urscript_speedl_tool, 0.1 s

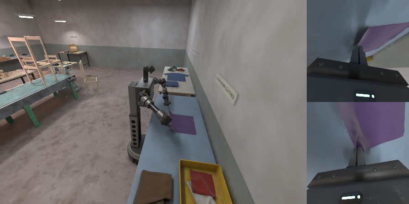R 218 1106 1280, 48 86 16, 87 -46 -14, 2. L 268 1103 1671, 27 71 -65, 87 -47 -15, 1. Base. Camera 1180, 1 50 86, 100 -2 0

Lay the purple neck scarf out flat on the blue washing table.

speedl(in_tool([-0.004, -0.117, 0.028, 0.10, -0.01, 0.02]), a=5) # right
rq_move(255) # right
speedl(in_tool([0.019, -0.126, 0.032, 0.09, 0.08, -0.06]), a=5) # left
rq_move(255) # left
set_base([0.000, 0.000, 0.00])
